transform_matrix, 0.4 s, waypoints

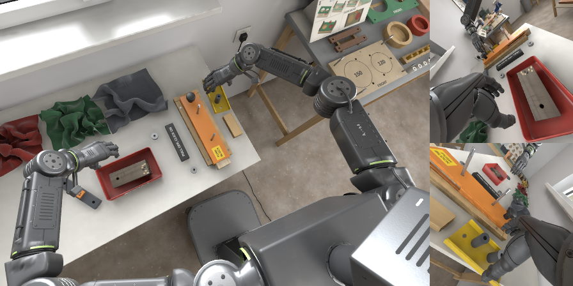R 622 -61 72, 9 1 -100, -4 100 0, 81, tips 13 -11 103, 18 89 104, 3 89 106, -10 90 102, -24 88 86. L 466 401 102, 0 0 -100, -34 94 0, 48, tips 13 -9 104, 18 -69 105, 3 -70 105, -10 -70 102, -23 -72 92. Base. Camera 244 231 866, 20 -23 -95, -36 -92 15
right matrix: -0.996 -0.036 0.087 0.622 -0.035 0.999 0.007 -0.061 -0.087 0.004 -0.996 0.072; gripper: 0.081; thumb: 0.013 -0.011 0.103; index: 0.018 0.089 0.104; middle: 0.003 0.089 0.106; ring: -0.010 0.090 0.102; little: -0.024 0.088 0.086
left matrix: -0.939 -0.343 0.000 0.466 -0.343 0.939 -0.002 0.401 0.001 -0.002 -1.000 0.102; gripper: 0.048; thumb: 0.013 -0.009 0.104; index: 0.018 -0.069 0.105; middle: 0.003 -0.070 0.105; ring: -0.010 -0.070 0.102; little: -0.023 -0.072 0.092
base: 0.000 0.000 0.000

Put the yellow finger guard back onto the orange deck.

right matrix: -0.996 -0.035 0.088 0.622 -0.034 0.999 0.004 -0.061 -0.088 0.001 -0.996 0.071; gripper: 0.080; thumb: 0.013 -0.010 0.104; index: 0.018 0.088 0.104; little: -0.023 0.087 0.086
left matrix: -0.860 -0.510 -0.005 0.414 -0.510 0.860 -0.003 0.520 0.006 0.001 -1.000 0.071
